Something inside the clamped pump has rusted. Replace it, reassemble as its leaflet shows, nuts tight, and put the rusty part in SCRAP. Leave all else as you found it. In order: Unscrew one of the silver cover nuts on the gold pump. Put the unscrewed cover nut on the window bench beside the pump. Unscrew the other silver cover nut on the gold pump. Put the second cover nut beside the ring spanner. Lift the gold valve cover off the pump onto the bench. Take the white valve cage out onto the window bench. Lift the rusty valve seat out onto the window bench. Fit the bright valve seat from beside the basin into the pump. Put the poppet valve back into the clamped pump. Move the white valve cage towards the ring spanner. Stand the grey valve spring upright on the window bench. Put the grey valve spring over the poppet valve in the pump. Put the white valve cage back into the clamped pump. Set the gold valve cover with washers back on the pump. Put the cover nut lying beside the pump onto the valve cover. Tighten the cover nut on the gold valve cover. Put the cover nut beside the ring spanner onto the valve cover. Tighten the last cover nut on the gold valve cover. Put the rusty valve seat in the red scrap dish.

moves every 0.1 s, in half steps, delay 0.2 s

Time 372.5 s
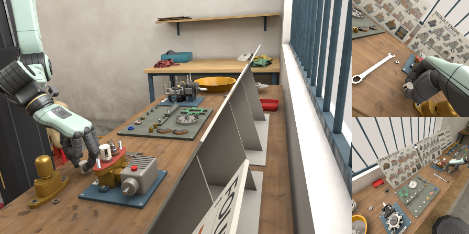C518 R438586414504600499595496469015t520538648i531571650m508572650r487552568e376534500

Rt500505499i499498499m500497499
Rt500499500i500499500m500499500
Ri500501500m500501500
hold
Rt500500499i500502500m500501500
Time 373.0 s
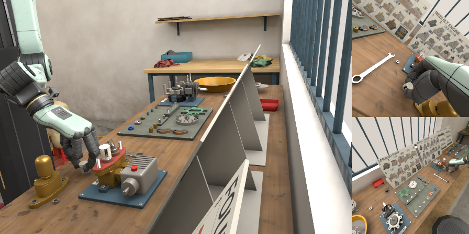C518 R438586414504600499595496469017t520536649i531571650m508573650r487552568e376534501

Rt500499500m500501500
Rt500495500i500506500m500506500r500500501
Rt500491501i500512500m500512500r500498505
Ri500511500r500499506
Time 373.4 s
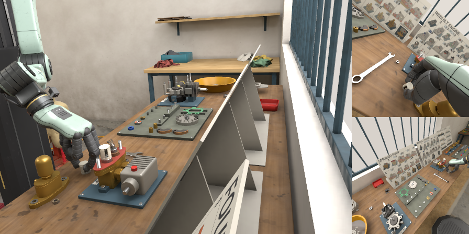C518 R438586415504600499595496469020t519535648i531573650m508575650r487552568e376534501

Rt500496500m500505500r500499506
Rr500499506
Rr500498505
Rm501500500r500498504
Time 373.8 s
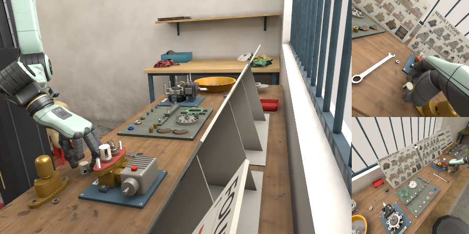C518 R438586414504600499595496469039t519527649i531585650m508585650r487551575e376534501

hold
hold
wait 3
R500492500
R500480500
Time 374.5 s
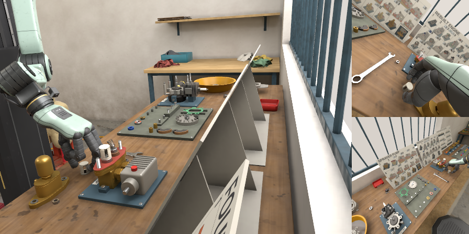C518 R438586414504600499595496469039t519527648i531585650m509585650r487548579e376534501

R500464500
R500448500
R500436500
R500424500
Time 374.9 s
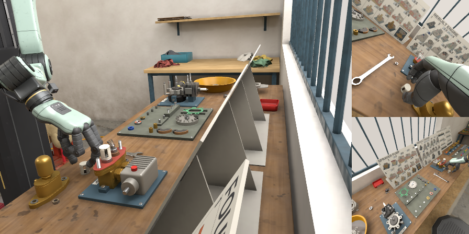C518 R438580415504600499595496469039t519527648i531585650m509585650r487548579e376534500

R502430499
R502450499
R500472500
R500488500
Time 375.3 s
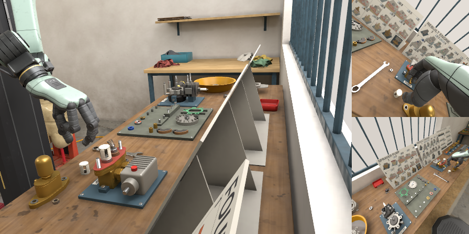C518 R438565414504600498595495469039t519527648i531585650m509585650r487548579e377533497

hold
hold
hold
Rt500495501i499506502m499495497
Rt500484503i496519503m498480484
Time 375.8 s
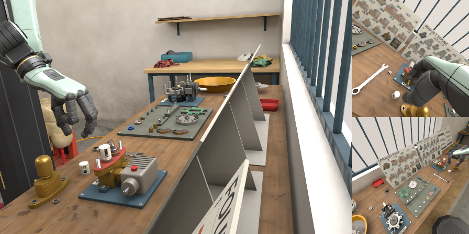C518 R438562414504600499595496469039t519527648i531585650m509585650r487548579e377533497

Rt500472501i493529501m498469462
Rt500468498i494531497m500475452
Rt500476497i493520496m501489464
Ri495509497m501500481
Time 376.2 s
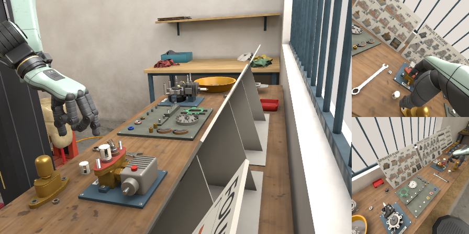C518 R438562414504600499595496469066t519500650i525616651m506554611r487548579e377533497

Rm501500491
hold
R500498500t501501500i500498500
R500482500t500504501i500495501
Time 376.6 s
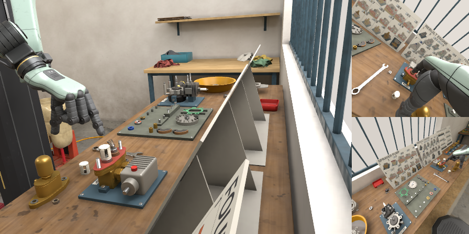C518 R438562414504600499595496469082t519487648i520625648m508552590r487548579e377533497

R502462499500498500500t500508501i500493501
R511444495500492500500t500510501i500491501
R522434490500484500500t500511500i500490501
R532450484501476502500t500510500i500490500
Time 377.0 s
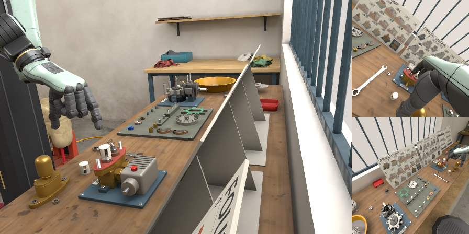C518 R439555414504600499596495472069t520496649i520617650m508552590r487548579e379532493

R540474481501470502500t500510500i500490500
R541490480501466502500t500509498i500490496
R541496480500466500500t500510493i500489491
R542498482500466500500t501511485i501490486
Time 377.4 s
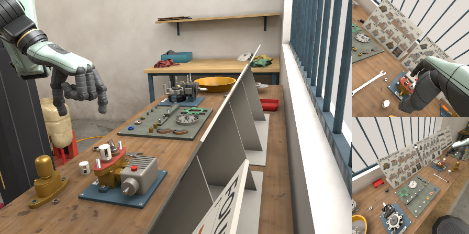C518 R447548410503600500600497493049t520509648i520602649m508552590r487548579e385526480

R540500481500468500500t502510482i502491485
R540504481500468500500t502508487i502492490
R541508480500468500500t501507494i501497495
R538522482500470500500i500497499
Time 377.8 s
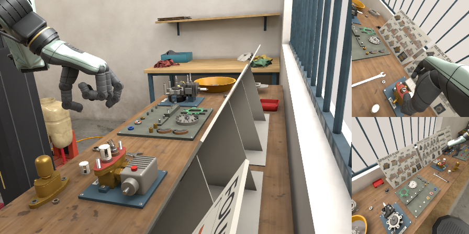C518 R456548406503600501598497519028t522523630i522589631m508552590r487548579e392518469

R531540487500476500500t500501500i500497500
R518564492500486500500
R506578498t500502500
R498574501497500499500i500498499m500500499
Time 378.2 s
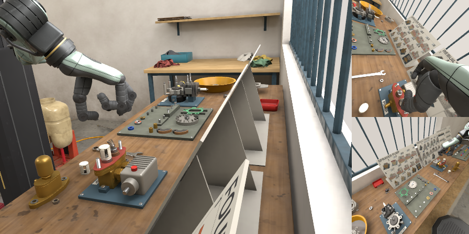C518 R463557403502600502593498537023t522526629i522585630m508552590r487548579e398511462

R498560501t500501500i500499500m500501500
R498546501i500499500
R500536500t500501500i500501500
R500528500t500501500
